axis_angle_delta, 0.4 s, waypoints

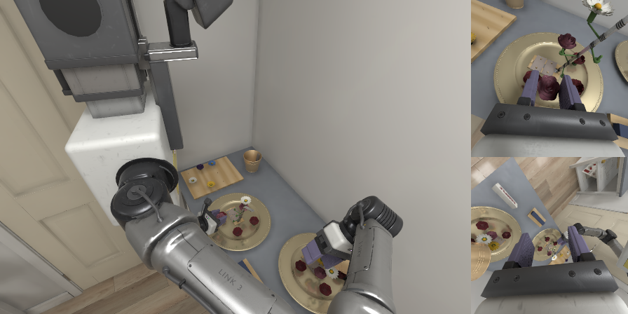R 413 -332 409, -58 2 -82, -81 11 58, 60. L 220 54 102, 77 47 -43, 52 -86 -1, 37. Base. Camera 151 -542 975, 17 73 -66, 97 -23 0

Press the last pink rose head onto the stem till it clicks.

right position: 0.0 0.0 0.0; rotation: 0.87 -0.20 -0.45 0.1
left position: 0.9 -3.2 -0.2; rotation: 0.12 -0.39 -0.91 4.0; gripper: 3.7
base: 0.0 0.0 0.0
